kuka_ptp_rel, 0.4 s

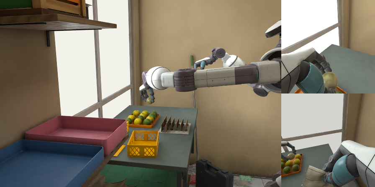R joints 81 37 -26 106 61 -82 52, 795 -137 306, -1 57 -82, 100 1 0, 0, tips 21 47 154, 34 61 155, 10 62 156. L joints 112 45 -88 72 92 -42 26, 957 239 148, -1 -39 -92, -99 10 -3, 45, tips 22 -25 153, 34 -90 154, 9 -90 154. Torso joints 416. Base. Camera -346 1654 574, 69 -70 -19, -71 -70 -2

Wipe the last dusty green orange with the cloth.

R: PTP_REL {A1 0.13, A2 -0.02, A3 0.01, A4 0.01, A5 0.02, A6 -0.08, A7 0.04}
L: PTP_REL {A1 -2.63, A2 2.44, A3 1.62, A4 10.82, A5 -0.30, A6 6.80, A7 12.79}
L: GRIP(30.3)
